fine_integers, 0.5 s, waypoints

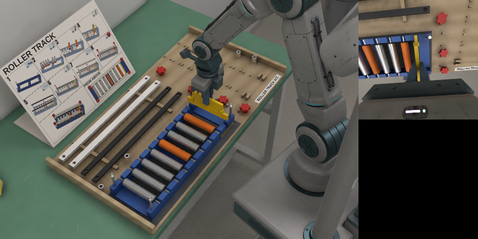R 452 27 941, 0 0 -100, 20 -98 0, 7. Base. Camera -303 790 2088, 50 -42 -76, -68 -73 -4
45221,2678,94136,31224,3203,-19,697,0,0,0

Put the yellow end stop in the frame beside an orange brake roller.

45253,2711,90145,31224,3206,-18,0,-1,1,-3
